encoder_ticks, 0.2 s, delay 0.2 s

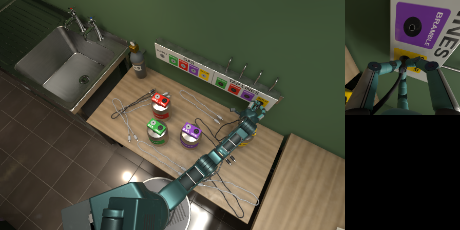R joints -20 53 67 15 -86 8, 752 285 291, 87 42 -27, 37 -18 91, 11, tips 0 -12 150, 15 8 149, -11 7 149. Torso joints 613. Base. Camera 163 -19 1293, 12 39 -91, 94 -35 -2
1823,2652,2809,2224,1071,2143,11,0,-12,150,15,8,149,-11,7,149,613,0,0,2048

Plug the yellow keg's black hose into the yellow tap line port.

1821,2679,2739,2224,1115,2132,45,0,25,119,-29,-16,103,31,-18,101,613,0,0,2049
